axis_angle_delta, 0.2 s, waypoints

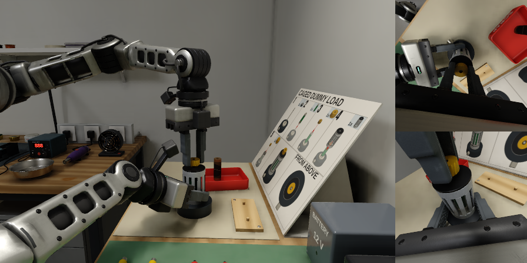R 536 -2 45, 67 61 -42, 67 -74 0, 51. L 537 1 126, 0 0 -100, 90 44 0, 25. Camera 484 -568 319, 11 97 -22, 99 -11 -1

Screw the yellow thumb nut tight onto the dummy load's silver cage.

right position: 0.0 0.0 -0.2; rotation: -0.57 0.78 -0.25 0.1; gripper: 4.1
left position: -0.1 0.0 0.0; rotation: 0.00 0.00 -1.00 18.2; gripper: 0.0
